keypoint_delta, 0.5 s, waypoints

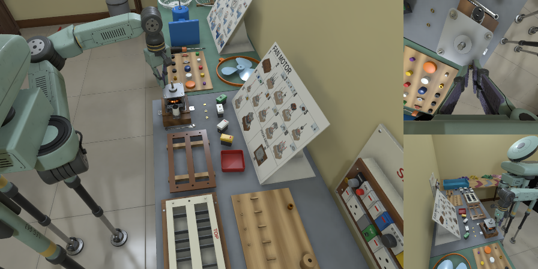R -178 640 844, 0 100 0, -81 0 -59, 7. Base. Camera 770, -3 75 66, 100 4 0

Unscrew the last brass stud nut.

R498500494475500504524500496 B500500500
